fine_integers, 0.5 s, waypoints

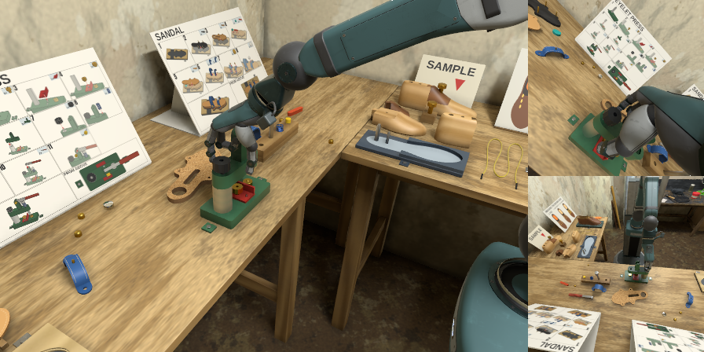R 606 45 135, 0 0 -100, 100 6 0, 43, tips 15 9 124, 16 92 125, 6 43 74. Base. Camera 216 602 554, 41 -73 -55, -86 -51 3
60586,4473,13523,21557,22829,-17,4334,1498,921,12439,1580,9170,12514,607,4342,7433,0,0,0

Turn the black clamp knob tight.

57888,3824,13563,21640,22729,2,3883,1513,989,12438,1499,8181,12552,605,4343,7445,-4,0,-12
